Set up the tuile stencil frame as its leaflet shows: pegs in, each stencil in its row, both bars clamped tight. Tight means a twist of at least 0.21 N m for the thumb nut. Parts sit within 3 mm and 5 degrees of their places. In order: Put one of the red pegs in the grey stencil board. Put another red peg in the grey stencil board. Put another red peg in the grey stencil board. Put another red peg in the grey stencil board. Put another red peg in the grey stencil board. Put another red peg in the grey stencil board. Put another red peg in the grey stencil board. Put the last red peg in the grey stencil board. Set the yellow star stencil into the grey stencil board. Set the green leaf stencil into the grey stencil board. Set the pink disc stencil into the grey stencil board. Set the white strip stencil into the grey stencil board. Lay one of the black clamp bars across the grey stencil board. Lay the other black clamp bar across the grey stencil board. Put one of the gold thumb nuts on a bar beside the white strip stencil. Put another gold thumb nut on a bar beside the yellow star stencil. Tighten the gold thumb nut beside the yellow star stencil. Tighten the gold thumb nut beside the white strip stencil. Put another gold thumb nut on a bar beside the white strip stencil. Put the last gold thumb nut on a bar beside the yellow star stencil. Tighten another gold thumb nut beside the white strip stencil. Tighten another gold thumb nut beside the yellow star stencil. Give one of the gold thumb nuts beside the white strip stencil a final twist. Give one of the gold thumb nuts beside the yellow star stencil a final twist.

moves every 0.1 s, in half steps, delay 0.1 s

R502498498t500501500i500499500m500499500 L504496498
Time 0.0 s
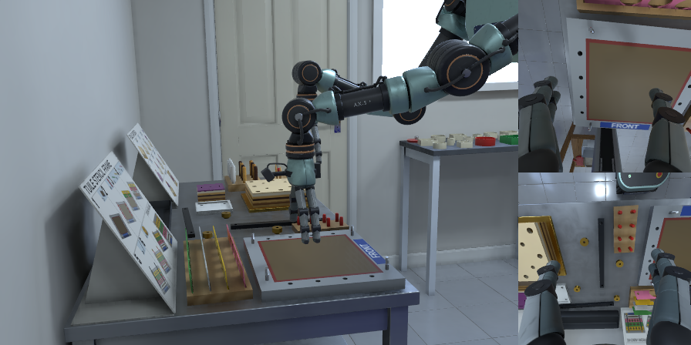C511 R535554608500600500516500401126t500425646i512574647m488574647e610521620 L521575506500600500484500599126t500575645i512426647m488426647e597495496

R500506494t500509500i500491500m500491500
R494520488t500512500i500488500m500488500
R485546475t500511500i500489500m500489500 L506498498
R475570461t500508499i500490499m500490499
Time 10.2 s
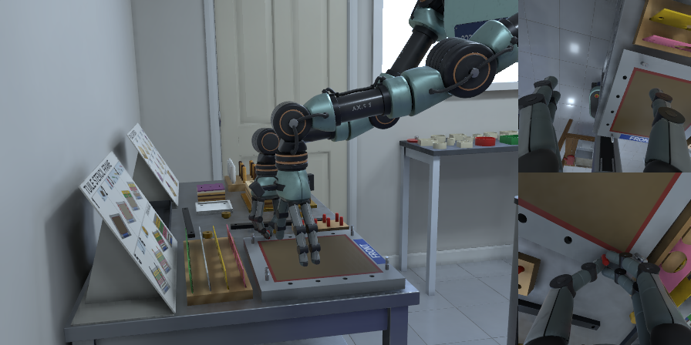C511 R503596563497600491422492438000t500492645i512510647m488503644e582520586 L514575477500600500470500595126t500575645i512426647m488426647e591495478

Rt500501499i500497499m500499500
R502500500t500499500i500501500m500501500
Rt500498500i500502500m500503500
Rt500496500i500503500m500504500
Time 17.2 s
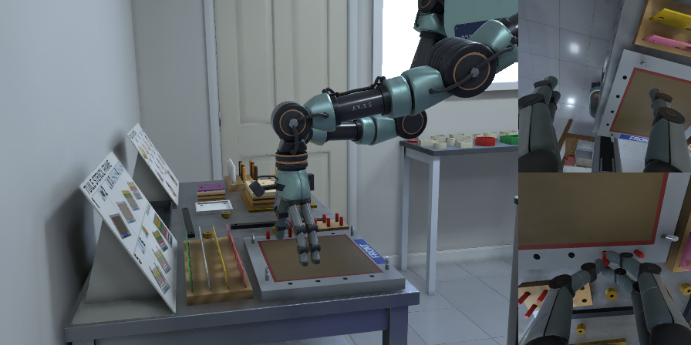C511 R519591565493600495401492485000t500492645i512511647m488502644e600528590 L514575477500600500470500595126t500575645i512426647m488426647e591495478

R502510500
R502510500
R502510500
R502508500
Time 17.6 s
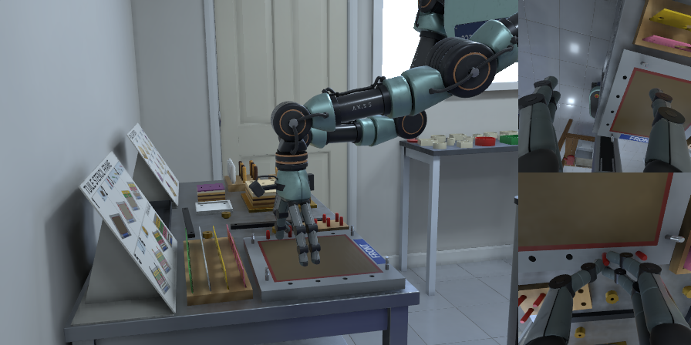C511 R519594565493600495401492485000t500492645i512511647m488502644e600528590 L514575477500600500470500595126t500575645i512426647m488426647e591495478

R502508500
R502508498
hold
hold
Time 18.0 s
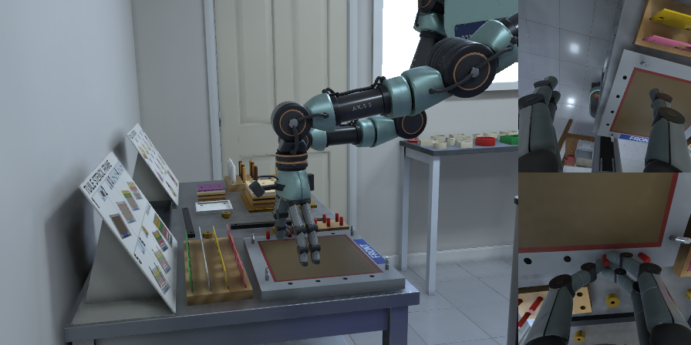C511 R519596565493600495402492485000t500492644i512511646m488502644e599528589 L514575477500600500470500595126t500575645i512426647m488426647e591495478

R504502500
hold
Rt500504498i500493497
Rt500501500i500498500m500499500
Rt500499500i500501500m500501500
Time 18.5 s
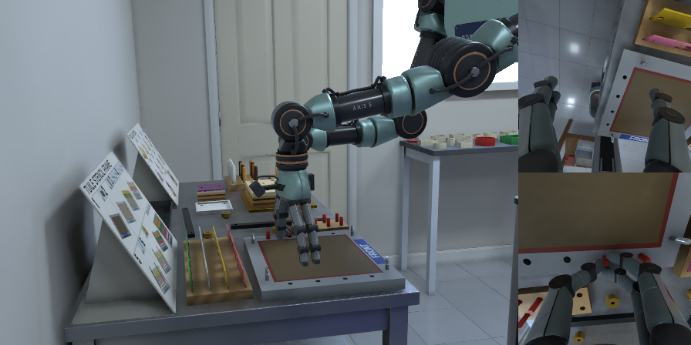C511 R519596565493600495402492485000t500492644i512511646m488502644e599528589 L514575477500600500470500595126t500575645i512426647m488426647e591494478

Rt500498500i500502500m500503500
Rt500496500i500503500m500504500
R502498500t500495500i500504500m500506501
R502496500t500494501i500505500m500509502
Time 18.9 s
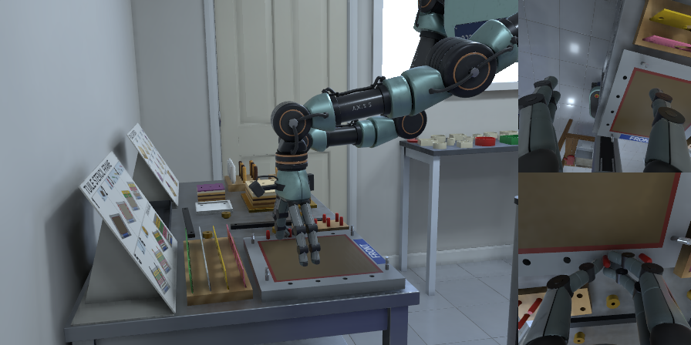C511 R519596565493600495402492485004t500489645i512513647m488505644e599528589 L514575477500600500469500595126t500575645i512426647m488426647e591494478

Ri500503500m500509502
Rt500497501i500501500
Rt500498500m500505501
R502494500
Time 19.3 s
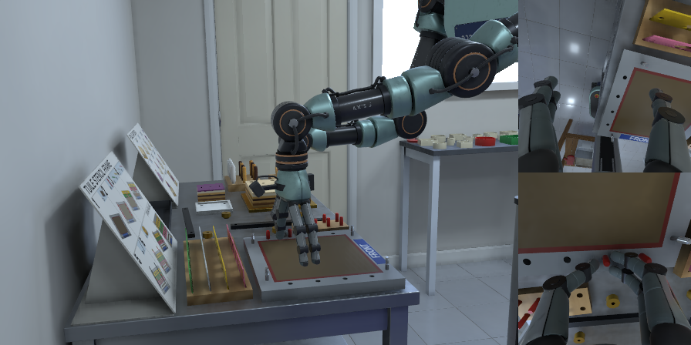C511 R519596565493600495402492485015t500484646i512517647m488514646e599528589 L514575477500600500470500595126t500575645i512426647m488426647e591495478

R502480500
R504462500
R506442506
R511434516500500498500
